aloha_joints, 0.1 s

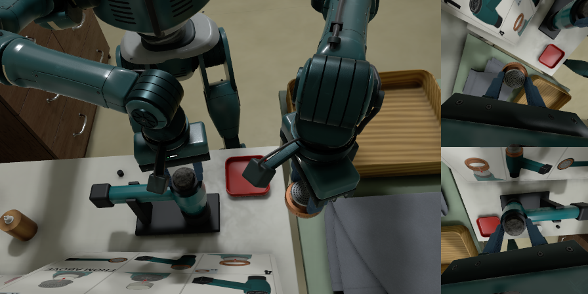R joints 108 6 -106 73 -68 83 -117, 497 13 174, 0 0 -100, 0 -100 0, 46. L joints 105 20 -92 47 98 -103 125, 606 198 256, 0 0 -100, -99 -14 0, 43. Torso joints 345. Base. Camera 812 80 710, -56 1 -83, 16 98 -9
[1.836, 0.346, -1.601, 0.815, 1.715, -1.789, 2.190, 0.39, 1.890, 0.110, -1.844, 1.277, -1.195, 1.453, -2.041, 0.42, 0.345, 0.000, 0.000, 0.000]

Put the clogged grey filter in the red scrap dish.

[1.836, 0.346, -1.601, 0.815, 1.715, -1.789, 2.190, 0.30, 1.893, 0.105, -1.846, 1.276, -1.198, 1.457, -2.038, 0.17, 0.345, 0.000, 0.000, 0.000]
